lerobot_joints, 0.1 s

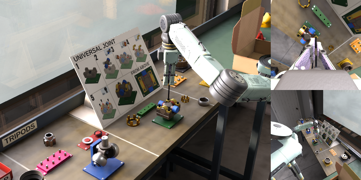R joints -62 108 65 110 -116 -105 -72, 634 19 167, 0 0 -100, 28 -96 0, 4. Torso joints 619. Base. Camera 498 1368 876, 17 -86 -49, -98 -20 0
{"j1.pos": -61.9, "j2.pos": 107.8, "j3.pos": 65.5, "j4.pos": 109.9, "j5.pos": -116.0, "j6.pos": -105.5, "j7.pos": -71.9, "grip.pos": 3, "t1.pos": 618.9, "forward.pos": 0.0, "left.pos": 0.0, "turn_left.pos": 0.0}

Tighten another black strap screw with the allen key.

{"j1.pos": -61.2, "j2.pos": 107.1, "j3.pos": 65.0, "j4.pos": 109.8, "j5.pos": -115.6, "j6.pos": -106.2, "j7.pos": -44.0, "grip.pos": 0, "t1.pos": 618.7, "forward.pos": 0.0, "left.pos": -0.1, "turn_left.pos": 0.0}
